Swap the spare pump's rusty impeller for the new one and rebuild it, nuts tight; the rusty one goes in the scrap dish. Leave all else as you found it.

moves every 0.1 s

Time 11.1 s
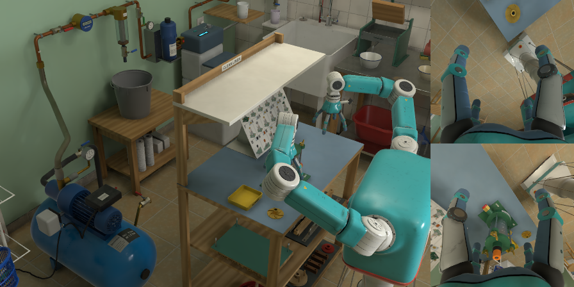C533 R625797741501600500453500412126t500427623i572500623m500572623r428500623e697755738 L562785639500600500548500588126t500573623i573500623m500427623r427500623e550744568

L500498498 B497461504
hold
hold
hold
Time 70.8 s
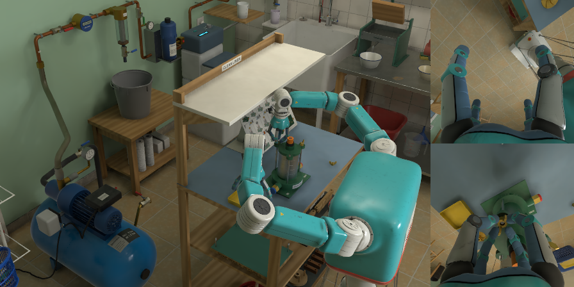C533 R569818742497600502597503477019t500483623i517500623m500516623r483500623e643774747 L532793616500600501546500589126t500573623i573500623m500427623r427500623e530757545

R501498500502447499500
R501498499501447499500
R502499499501447499500i499500500r501500500
R501498500502448499500
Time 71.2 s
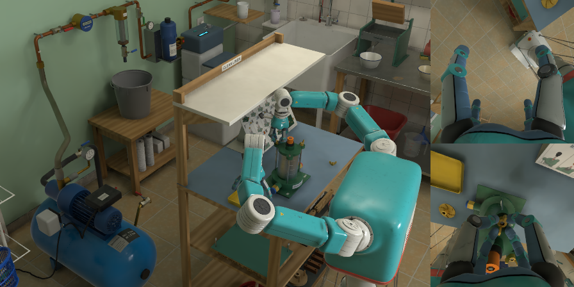C533 R569818742497600501585502553019t500483623i517500623m500516623r483500623e643774747 L532793616500600501546500589126t500573623i573500623m500427623r427500623e530757545

R501498500502447499500r501500500
R502499499502447499500
R503499500502447498500
R502498500502447499500
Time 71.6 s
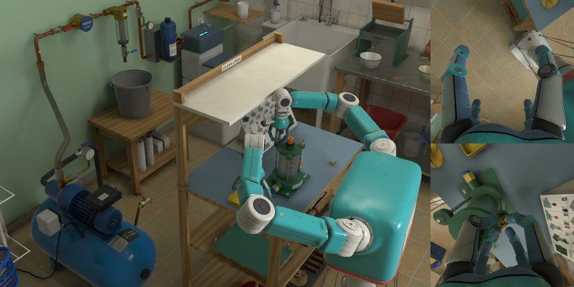C533 R569818742497600502522499598019t500483623i517500623m500516623r484500623e643775747 L532793616500600501546500589126t500573623i573500623m500427623r427500623e530757545

R501499499502447499500i498500500
R501499499502447499500
R501499500501447499500i498500499
R501499499501447498500i498500499r500500501
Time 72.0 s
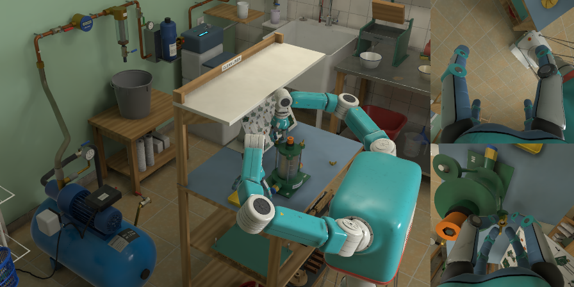C533 R569818742497600502446497584019t500483623i517500624m500516623r484500623e643777748 L532793616500600501546500589126t500573623i573500623m500427623r427500623e530757545

R501499499502447498500e501499500
R501499499502447499500
R504497500502452499500
R503489500501477500500i501500500r501500499
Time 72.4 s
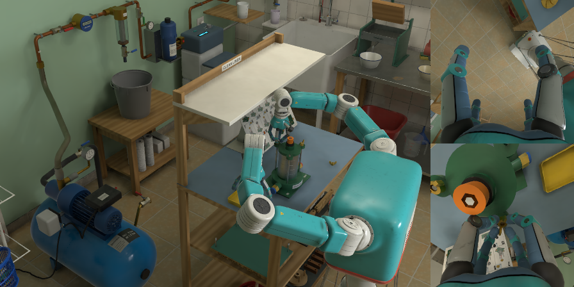C533 R569818742497600502403497523019t500484623i516500623m500516623r483500624e642776748 L532793616500600501546500589126t500573623i573500623m500427623r427500623e530757545

R501481500500506500500
R500484499499531501500
R501493499498547502500
R501498500498554502500
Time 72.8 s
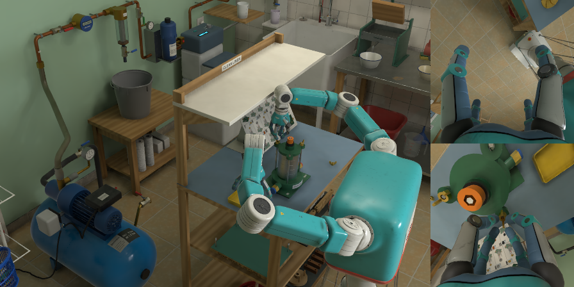C533 R569813742498600502412497548019t500484623i517500623m500516623r484500623e642774747 L532793616500600501546500589126t500573623i573500623m500427623r427500623e530757545

R501498500499555501500
R501498499499555501500
R501498499498555502500e500494499
R501499500498555502500
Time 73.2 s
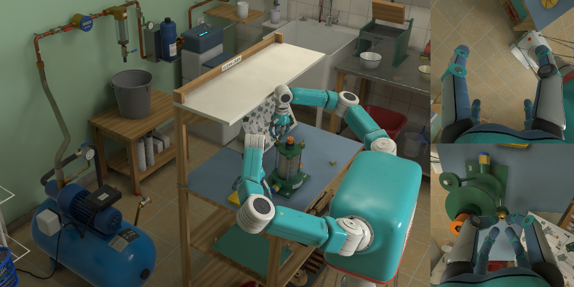C533 R569813742497600502475497597019t500484623i517500623m500516623r484500623e642773747 L532793616500600501546500589126t500573623i573500623m500427623r427500623e530757545

R501499500498555501500
R500498499498554501500
R501498499498555502500
R501499499499555502500
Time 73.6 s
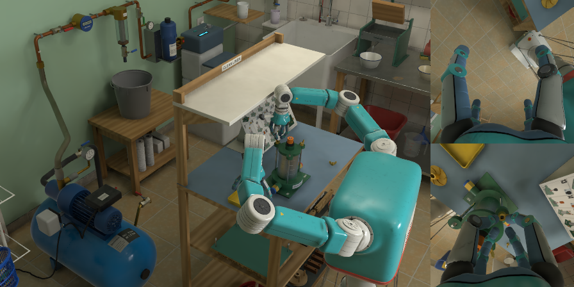C533 R569813742497600502562501578019t500484623i517500623m500516623r484500623e643772747 L532793616500600501546500589126t500573623i573500623m500427623r427500623e530757545

R501499499499555501500
R500499499498555501500
R501498500498555502500
R501498500498555502500
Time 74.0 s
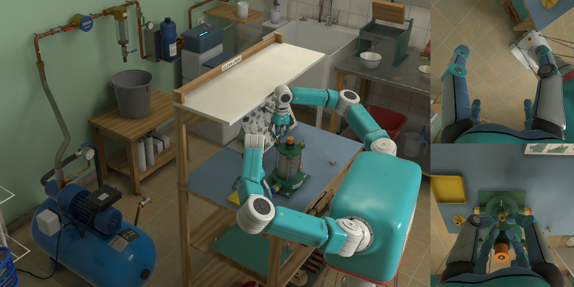C533 R569813742497600502598502518019t500484623i517500623m500516623r484500623e643772747 L532793616500600501546500589126t500573623i573500623m500427623r427500623e530757545

R501498499498555501500
R501498499498555501500e500495499
R501499500499555501500
R501499500499555501500
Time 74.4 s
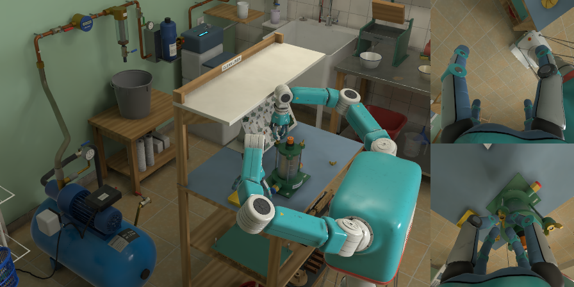C533 R569813742497600502573504432019t500484623i517500623m500516623r484500623e643770746 L532793616500600501546500589126t500573623i573500623m500427623r427500623e530757545

R501499499498555501500
R500498499498555502500
R501498500498555502500
R501498500498554501500
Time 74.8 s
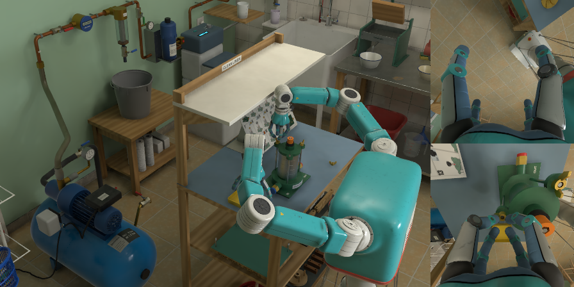C533 R569813742497600502500502400019t500484623i517500623m500516623r484500623e643769746 L532793616500600501546500589126t500573623i573500623m500427623r427500623e530757545

R501500500498551501500
R501509499499532501500
R501516499500512500500e502502501
R501512500
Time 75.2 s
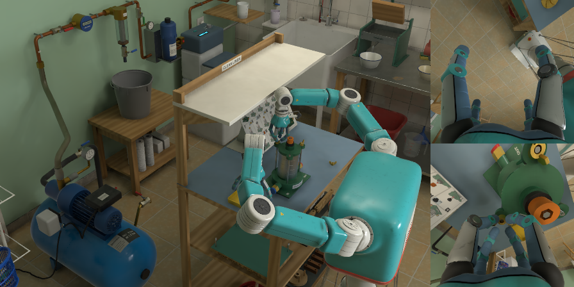C533 R569817742497600502452500412019t500484623i517500623m500516623r484500623e643770746 L532793616500600501546500589126t500573623i573500623m500427623r427500623e530757545

hold
hold
hold
R501499500501476500500
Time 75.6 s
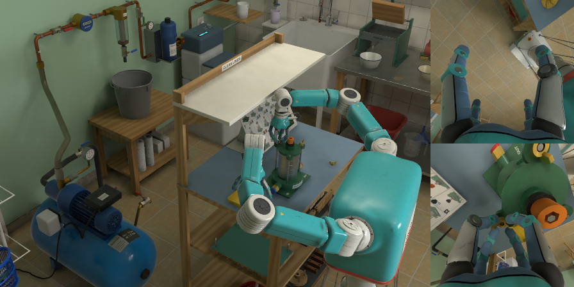C533 R569818742498600502452501412019t500484623i517500623m500516623r484500623e643770747 L532793616500600501546500589126t500573623i573500623m500427623r427500623e530757545

R501499500502453499500
R501499500502445499500
R501499499502444499500
R501499499502444499500
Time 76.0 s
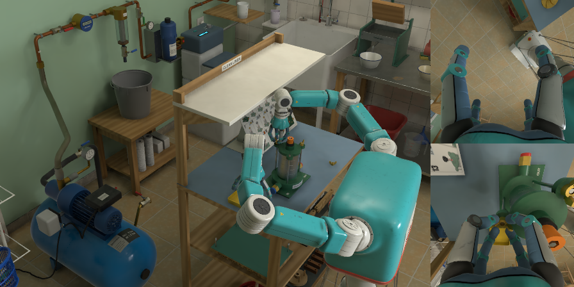C533 R569818742497600502526503403020t500483623i517500623m500517623r484500623e643771747 L532793616500600501546500589126t500573623i573500623m500427623r427500623e530757545

R501499500502444498500
R501499500502445498500
R501498500502445499500
R502499500502444499500m500500499
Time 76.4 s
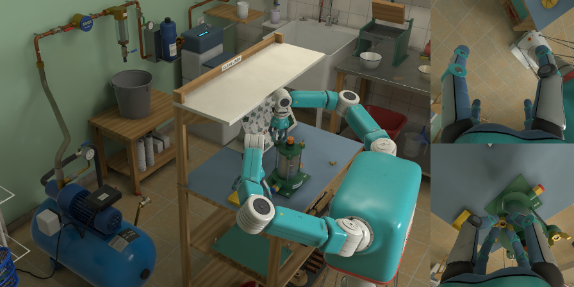C533 R569818742497600502589503454020t500483623i517500623m500516624r484500623e643773747 L532793616500600501546500589126t500573623i573500623m500427623r427500623e530757545

R502499499502444499500
R501499500502445499500t500501500e500500500
R500499500501445499500
R501498499501444499500
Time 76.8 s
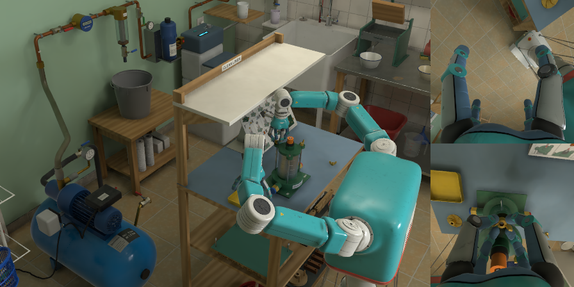C533 R569819743497600502597502525020t500483623i517500623m500517623r484500623e643773747 L532793616500600501546500589126t500573623i573500623m500427623r427500623e530757545

R501498499502444499500
R501499499502443499500
R501499499502444499500t500501499m500500501
R502499500502444498500
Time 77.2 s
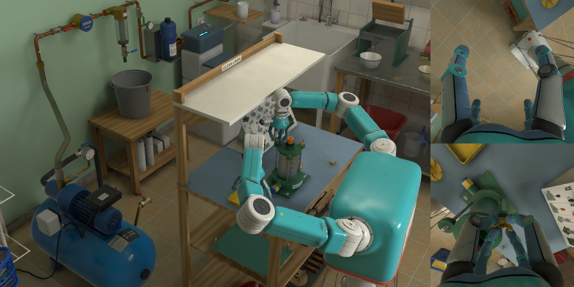C533 R569818742497600502546500589020t500484623i517500623m500517623r485500623e643775747 L532793616500600501546500589126t500573623i573500623m500427623r427500623e530757545

R502499500502444499500m500499500
R501499500502444499500
R501498500502445499500e500499500
R501499500502445499500t500501500m500499500
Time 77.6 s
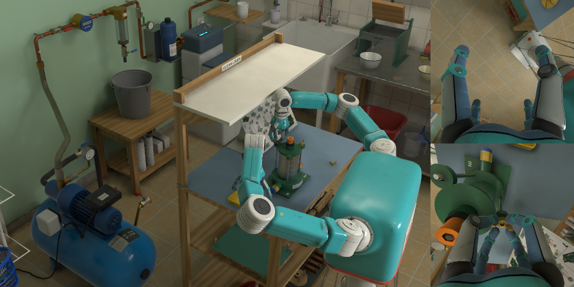C533 R569818742497600502456497590020t500484623i517500623m500517623r484500623e642776747 L532793616500600501546500589126t500573623i573500623m500427623r427500623e530757545

R501499500502445499500
R501499500502444498500
R502497500502449498500m500498499
R503488500501475500500t500499500
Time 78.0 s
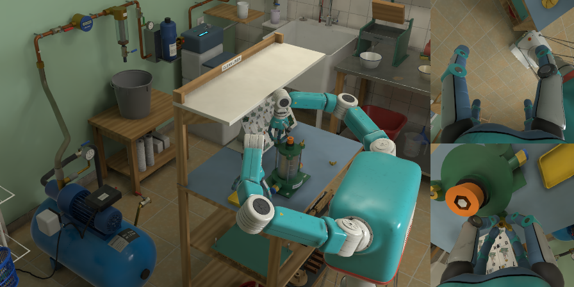C533 R569818742498600502405497530019t500485623i517500623m500517623r484500623e642776747 L532793616500600501546500589126t500573623i573500623m500427623r427500623e530757545

R502481500500506501500
R500485499499531501500
R500493499498547501500m500501500
R501498500498553501500
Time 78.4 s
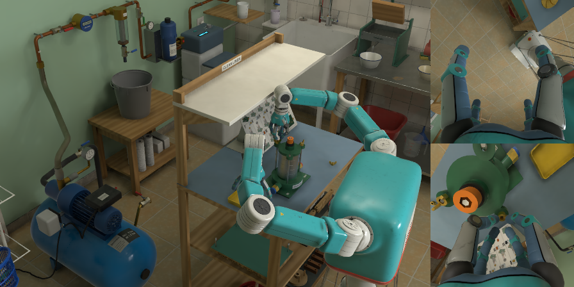C533 R569813742497600502422497563018t500484623i517500623m500516623r484500623e642774747 L532793616500600501546500589126t500573623i573500623m500427623r427500623e530757545

R501499500498554501500e501494499
R501499499499555501500
R501498499499554502500
R501498499498554502500
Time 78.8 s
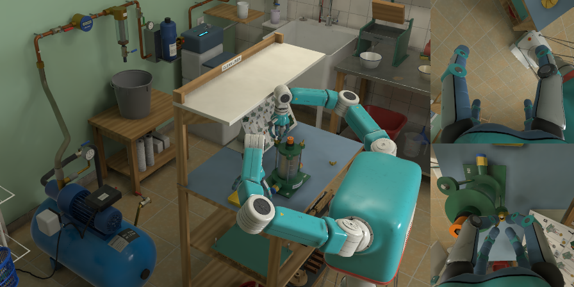C533 R569813742497600502492498600019t500484623i517500623m500517623r484500623e642772747 L532793616500600501546500589126t500573623i573500623m500427623r427500623e530757545

R501498500498554502500
R500499499498553501500
R501499499498554501500
R501498499499554501500
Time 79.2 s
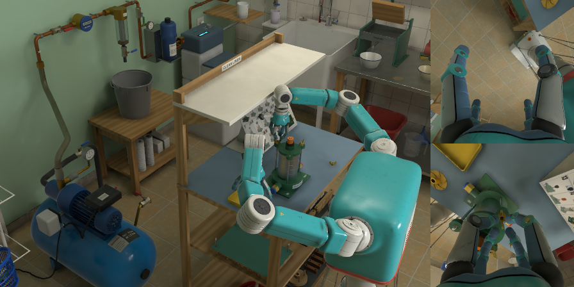C533 R569813742497600501566501575019t500484623i517500623m500517623r484500623e642772747 L532793616500600501546500589126t500573623i573500623m500427623r427500623e530757545

R501498500499554501500
R500499499498554502500
R501499499498555502500
R501498500498555501500
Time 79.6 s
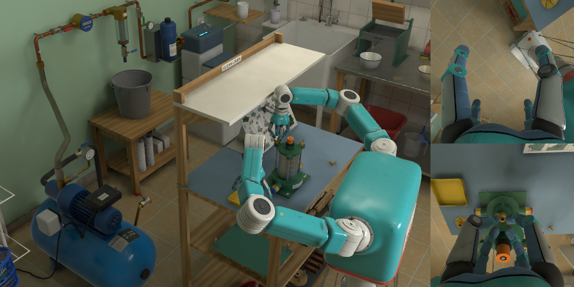C533 R569813742497600502600503503019t500484623i517500623m500517623r484500623e643771747 L532793616500600501546500589126t500573623i573500623m500427623r427500623e530757545

R501498500498555501500e500494499
R501499499499554501500
R501498499499554501500
R501499499498554501500
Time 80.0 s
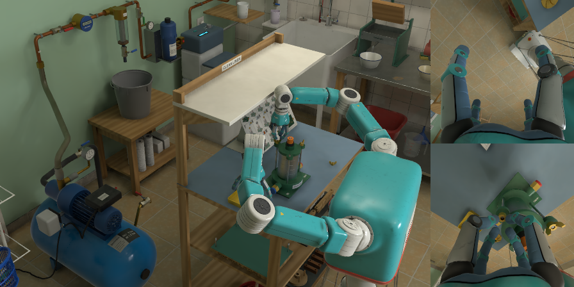C533 R569813742497600502571504429019t500484623i517500623m500517623r484500623e643769746 L532793616500600501546500589126t500573623i573500623m500427623r427500623e530757545

R501499500498554502500
R501498500498554502500
R501498500498554501500
R501498500498554501500
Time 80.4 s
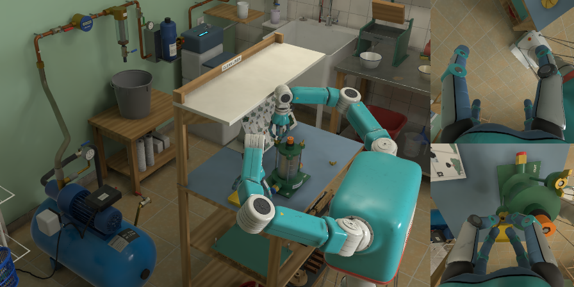C533 R569813743497600502497502400019t500484623i517500623m500517623r484500623e643768746 L532793616500600501546500589126t500573623i573500623m500427623r427500623e530757545

R500500499499551501500
R501509499499532500500
R501516499e501504501
R501512500500502500500e501503501
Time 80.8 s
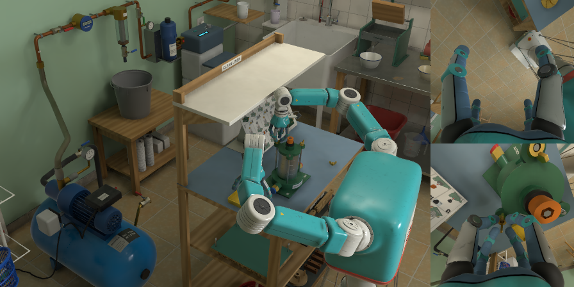C533 R569817742498600502451500413019t500484623i517500623m500517623r484500623e643769746 L532793616500600501546500589126t500573623i573500623m500427623r427500623e530757545

R501503500e502499500
Re501499500
hold
hold
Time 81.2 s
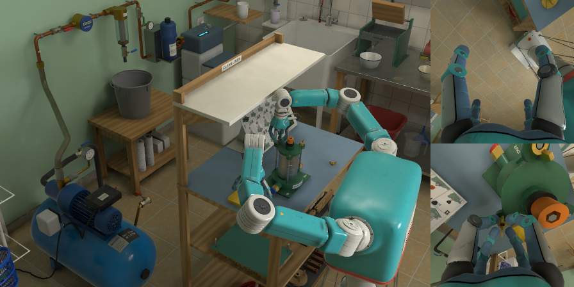C533 R569818742498600502450501413019t500484623i516500623m500517623r484500623e643769746 L532793616500600501546500589126t500573623i573500623m500427623r427500623e530757545

hold
R500498499501477500500
R500498500502453499500
R501499500502445499500
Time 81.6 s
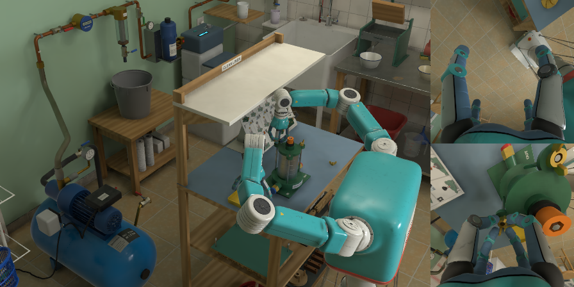C533 R569818742497600502482502402019t500484623i517500623m500517623r484500623e643770746 L532793616500600501546500589126t500573623i573500623m500427623r427500623e530757545

R501499500502445499500
R501499500502445499500
R501499500502444499500
R501499500502444498500
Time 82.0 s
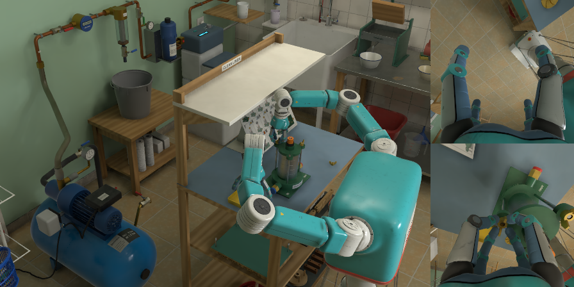C533 R569818742497600502561504421019t500484623i517500623m500517623r483500623e643771747 L532793616500600501546500589126t500573623i573500623m500427623r427500623e530757545

R501498500502444498500
R501498499502444499500
R502498499501444500500i499500500e502501501
R501499500502444499500
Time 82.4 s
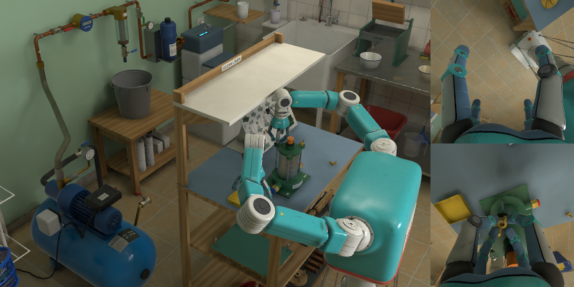C533 R569818742497600502600503492019t500484623i517500623m500516623r483500623e643772747 L532793616500600501546500589126t500573623i573500623m500427623r427500623e530757545

R501499500502444499500
R501499499502444498500
R501498499502444498500i499500500
R501498500502444499500
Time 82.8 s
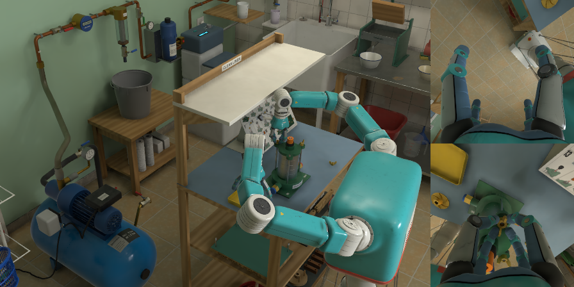C533 R569818742497600502580501560019t500484623i517500623m500517623r483500623e643774747 L532793616500600501546500589126t500573623i573500623m500427623r427500623e530757545

R501499500501444499500
R502499500502445499500e501499500
R502498500502444499500
R501498500502444499500
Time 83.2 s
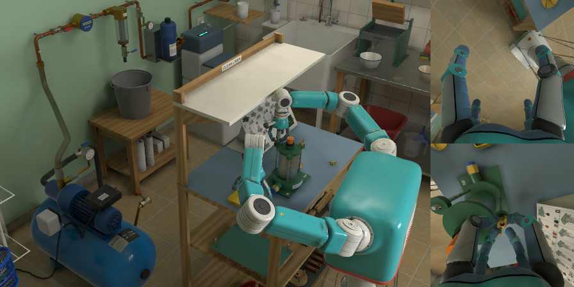C533 R569818742497600502499498600019t500484623i517500624m500517623r484500623e643774747 L532793616500600501546500589126t500573623i573500623m500427623r427500623e530757545

R500499500502444499500
R501499500502445499500
R501498499502444498500
R501498499502444498500i498500499
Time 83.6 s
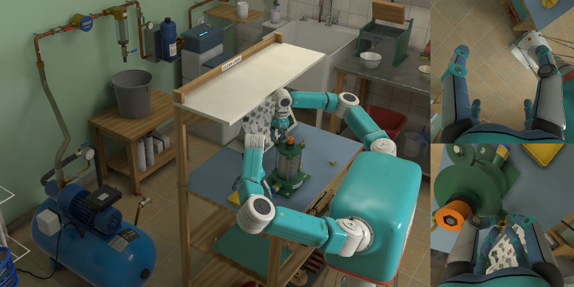C533 R569818742497600502425496566019t500484623i517500624m500517623r483500623e642775747 L532793616500600501546500589126t500573623i573500623m500427623r427500623e530757545

R501497500501449499500t500499500
R503489500501475500500t500497501i500500499
R502480500500506501500i501500500
R501484499499531501500i499500500
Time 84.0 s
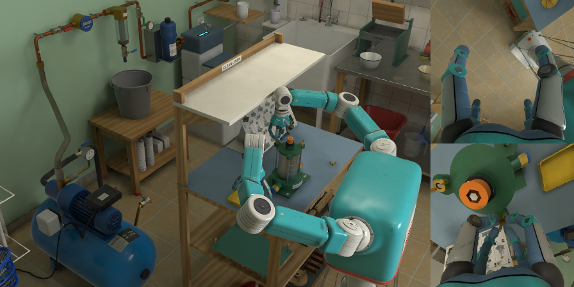C533 R569814743497600502406497535020t500483623i517500623m500517623r483500623e642774747 L532793616500600501546500589126t500573623i573500623m500427623r427500623e530757545

R501494499498547501500e500494499
R501498500498553501500e500494499
R500498500499554501500
R501499499499555501500
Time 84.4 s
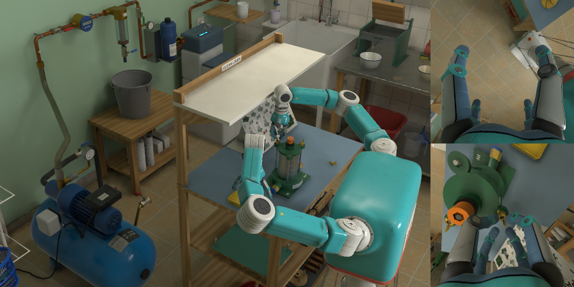C533 R569813743497600502455497589020t500483623i516500623m500517623r483500623e642772747 L532793616500600501546500589126t500573623i573500623m500427623r427500623e530757545

R501499499498555502500
R501498500498555502500
R501498499498555501500
R500499499498554501500
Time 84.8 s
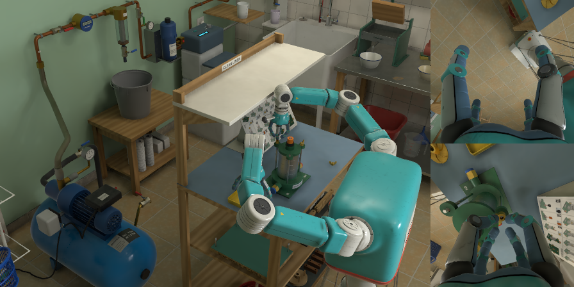C533 R569813743497600502534499594020t500483623i516500623m500517623r483500623e642772747 L532793616500600501546500589126t500573623i573500623m500427623r427500623e530757545

R500499499498555501500
R501498500499555501500
R501498500499554502500e501493499
R501499499499554502500
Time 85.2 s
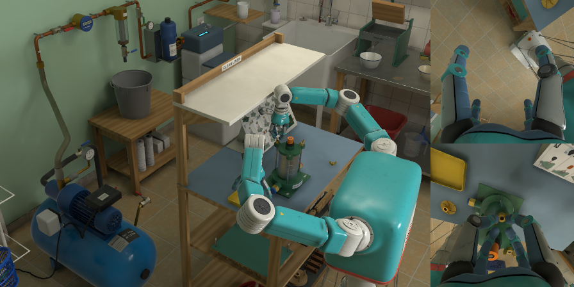C533 R569813743498600502588501548020t500483623i516500623m500517623r483500623e643770746 L532793616500600501546500589126t500573623i573500623m500427623r427500623e530757545

R501498499498554501500
R501499499498555501500
R501499500498554501500
R501498500498554502500
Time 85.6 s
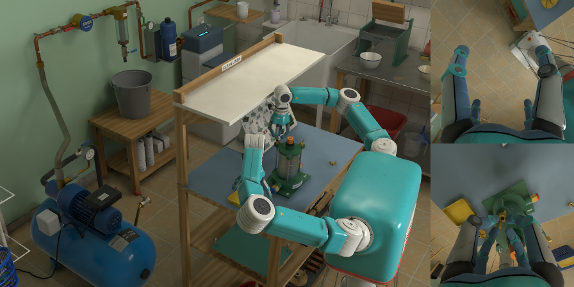C533 R569813742497600502592503460020t500483623i516500623m500517623r483500623e643769746 L532793616500600501546500589126t500573623i573500623m500427623r427500623e530757545

R501498500499555502500
R501498499499555501500
R501498499498555501500
R501499499498555501500
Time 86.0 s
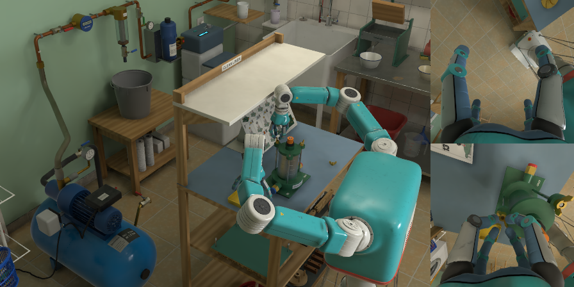C533 R569813742497600502542503409020t500483623i516500623m500517623r483500623e643768746 L532793616500600501546500589126t500573623i573500623m500427623r427500623e530757545

R501499500498555501500
R501499500498554501500e502495499
R501500499498550501500
R501510499499532501500
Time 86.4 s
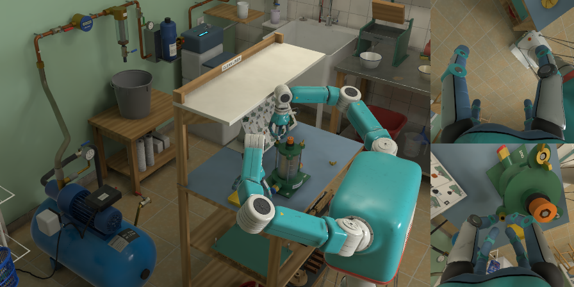C533 R569813742497600502455500411020t500483623i516500623m500517623r483500623e643766746 L532793616500600501546500589126t500573623i573500623m500427623r427500623e530757545

R501521500
R501516500
Ri501500500
Ri502500500
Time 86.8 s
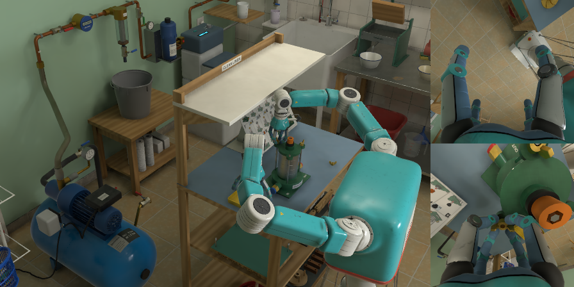C533 R569819743497600502447500415020t500483623i515500623m500517623r483500623e643769746 L532793616500600500546500589126t500573623i573500623m500427623r427500623e530757545

hold
R501498499500496500500t500505500i501500500m500497500r504500500
R501498499501478500500m500496500r505500500
R502498499502458500500t500506500m500496500r505500500
